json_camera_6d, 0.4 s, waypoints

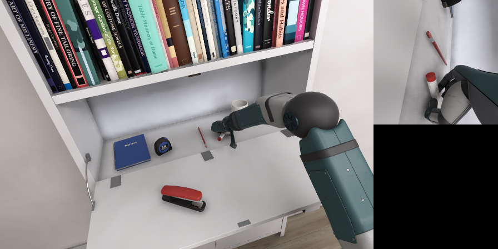R 180 41 1018, 44 31 84, -83 -20 51, 5, tips 18 32 105, 18 59 108, 6 44 72. Camera 578, -13 -84 -53
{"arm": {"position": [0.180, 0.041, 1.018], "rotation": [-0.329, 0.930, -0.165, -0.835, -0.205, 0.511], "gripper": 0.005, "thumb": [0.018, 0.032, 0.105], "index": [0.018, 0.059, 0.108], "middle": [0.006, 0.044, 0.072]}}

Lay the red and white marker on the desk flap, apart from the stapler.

{"arm": {"position": [0.179, 0.037, 1.016], "rotation": [-0.329, 0.930, -0.166, -0.836, -0.205, 0.509], "gripper": 0.004, "thumb": [0.018, 0.031, 0.105], "index": [0.019, 0.056, 0.106], "middle": [0.006, 0.044, 0.067]}}
